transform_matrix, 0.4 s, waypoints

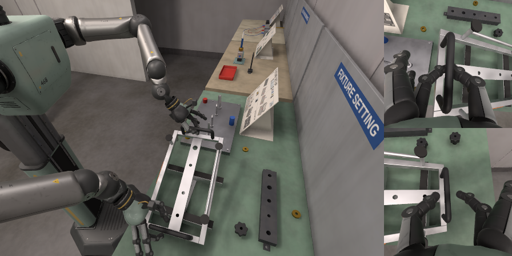R 537 -409 140, 61 -19 -77, -28 -96 1, 33, tips 0 -26 145, 23 102 130, 0 24 147, -23 102 129. L 662 -35 216, 61 -19 -77, -29 -96 1, 0, tips 0 10 145, 23 -79 144, 0 0 145, -23 -78 145. Base. Camera 639 -657 772, 0 75 -66, 100 -2 -2
right matrix: 0.740 -0.283 0.610 0.537 -0.210 -0.959 -0.190 -0.409 0.639 0.012 -0.769 0.140; gripper: 0.033; thumb: 0.000 -0.026 0.145; index: 0.023 0.102 0.130; middle: 0.000 0.024 0.147; ring: -0.023 0.102 0.129
left matrix: 0.737 -0.290 0.610 0.662 -0.218 -0.957 -0.192 -0.035 0.640 0.009 -0.769 0.216; gripper: 0.000; thumb: 0.000 0.010 0.145; index: 0.023 -0.079 0.144; middle: 0.000 0.000 0.145; ring: -0.023 -0.078 0.145
base: 0.000 0.000 0.000

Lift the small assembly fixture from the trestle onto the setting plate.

right matrix: 0.739 -0.282 0.613 0.542 -0.210 -0.959 -0.188 -0.408 0.641 0.011 -0.768 0.103; thumb: 0.000 -0.027 0.145; index: 0.023 0.102 0.129; middle: 0.000 0.025 0.147
left matrix: 0.736 -0.289 0.613 0.663 -0.214 -0.957 -0.194 -0.033 0.643 0.011 -0.766 0.220; thumb: 0.000 -0.017 0.129; index: 0.023 -0.078 0.145; middle: 0.000 0.034 0.119
